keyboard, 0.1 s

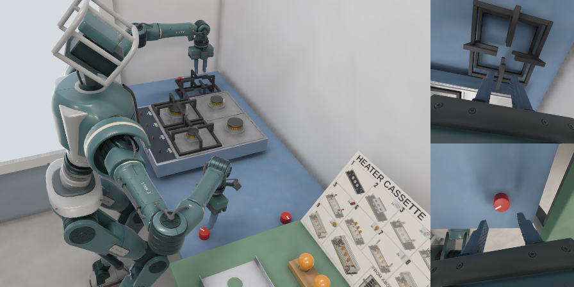R 19 983 834, -17 98 -13, 62 1 -78, 54. L -21 900 1684, 0 100 0, 92 0 40, 30. Base. Camera 1066, 3 62 78, 100 -6 0

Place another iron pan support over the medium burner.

L> f13 s1
